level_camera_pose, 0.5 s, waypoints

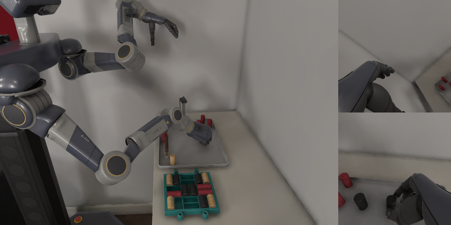R 138 577 882, 11 85 52, 98 0 -21, 9, tips 15 29 125, 15 63 126, 6 43 74, -9 40 66, -21 39 59. L -27 184 1131, 31 95 10, -95 30 8, 96, tips 15 12 123, 21 -106 124, 4 -106 125, -13 -107 122, -28 -104 102. Base. Camera 1471, -1 45 89, 100 2 0
R535644470511585552598500479009t500500500i500500500m500500500r500500500l500500500 L493546533531595510405530508096t500500500i500500500m500500500r500500500l500500500 B500500500

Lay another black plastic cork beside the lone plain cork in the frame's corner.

R535643470511585552598500479000t500509498i501492497m500500495r500500494l501500496
